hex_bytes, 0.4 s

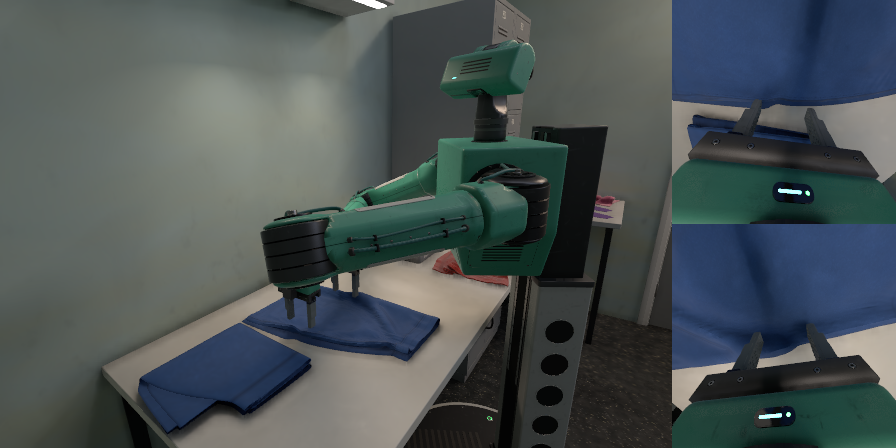R 8 516 1004, 0 100 0, -79 0 61, 65. L -115 511 840, -1 100 0, 79 0 -61, 65. Base. Camera 572, -1 29 96, 100 4 0

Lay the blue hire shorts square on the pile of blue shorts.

77A7AD8BC7EA8128166818D68358BA8007FD814694800800800
